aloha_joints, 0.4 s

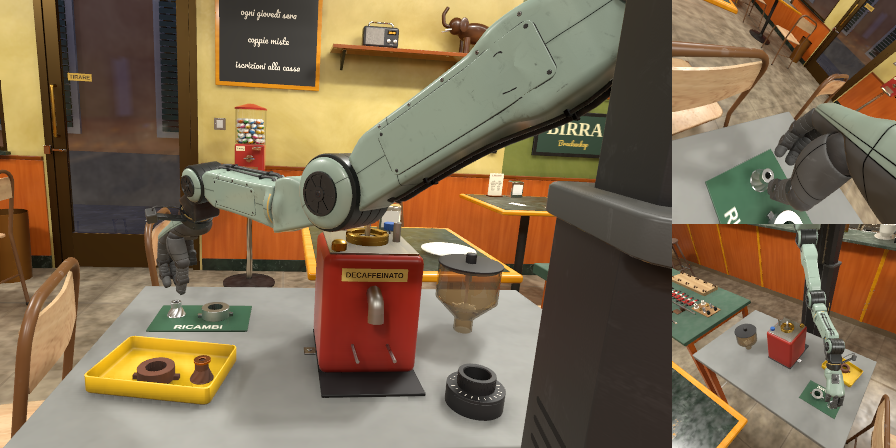R joints -55 49 42 -8 -56 12, 543 652 78, 0 0 -100, 71 70 0, 32, tips 19 31 149, 31 82 150, 8 81 150, -13 49 79. Torso joints 595. Camera -325 216 418, 97 11 -21, 12 -99 5
[-0.957, 0.863, 0.738, -0.131, -0.970, 0.216, 0.28, 0.019, 0.031, 0.149, 0.031, 0.082, 0.150, 0.008, 0.081, 0.150, -0.013, 0.049, 0.079, 0.595]

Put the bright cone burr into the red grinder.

[-0.959, 0.867, 0.686, -0.138, -0.920, 0.228, 0.27, 0.019, 0.031, 0.148, 0.031, 0.081, 0.150, 0.008, 0.081, 0.150, -0.013, 0.049, 0.080, 0.595]
